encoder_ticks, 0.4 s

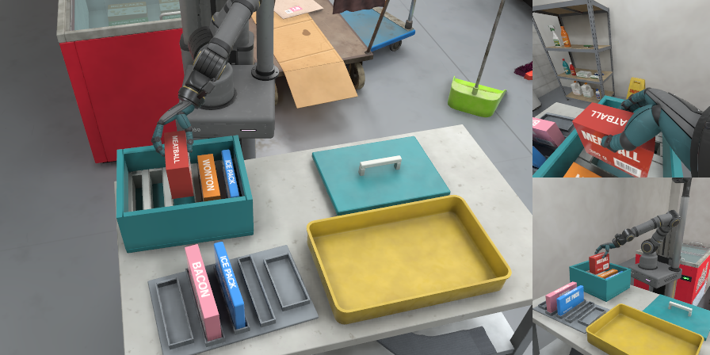R joints 72 -37 67 136 8 12 92, 476 -41 209, 69 15 -70, 20 -98 0, 47, tips 14 8 104, 17 68 105, 3 68 105. Torso joints 516. Base. Camera 1433 187 1072, -71 -1 -71, -1 100 0
2865,1622,2807,3594,2145,2189,3096,47,14,8,104,17,68,105,3,68,105,516,0,0,2048

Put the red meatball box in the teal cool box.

2897,1628,2843,3581,2140,2202,3096,32,15,23,103,18,60,104,4,62,104,516,0,0,2048
